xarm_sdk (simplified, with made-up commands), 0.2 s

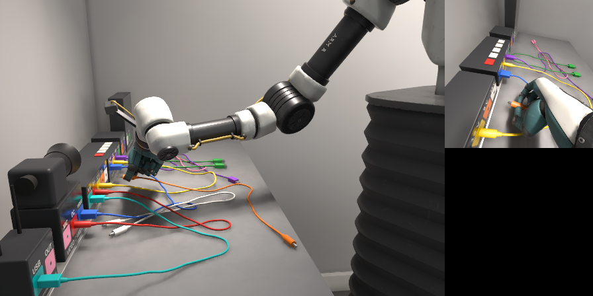R 409 -595 815, 37 -24 -90, -68 -72 -9, 0, tips 17 35 107, 19 56 109, 7 46 62, -10 43 56, -22 42 51. Base. Camera 730 225 1132, -58 -77 -26, -80 60 0
arm.set_servo_cartesian([408.5, -595.4, 815.2, -174.1, -25.6, -46.0])
arm.set_gripper_position(4)
arm.move_thumb(17.5, 35.3, 106.7)
arm.move_index(19.1, 55.7, 109.0)
arm.move_middle(6.6, 45.7, 62.4)
arm.move_ring(-10.4, 42.9, 55.7)
arm.move_little(-22.1, 42.1, 50.7)
base.move(0.0, 0.0, 0.0)

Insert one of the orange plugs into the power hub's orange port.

arm.set_servo_cartesian([430.8, -591.0, 818.3, -167.7, -22.9, -40.6])
arm.set_gripper_position(0)
arm.move_thumb(20.5, 54.3, 94.7)
arm.move_index(23.1, 37.7, 96.0)
arm.move_middle(6.6, 44.7, 62.4)
arm.move_ring(-10.6, 43.2, 55.6)
arm.move_little(-21.7, 42.1, 50.7)
base.move(0.0, -0.1, 0.0)
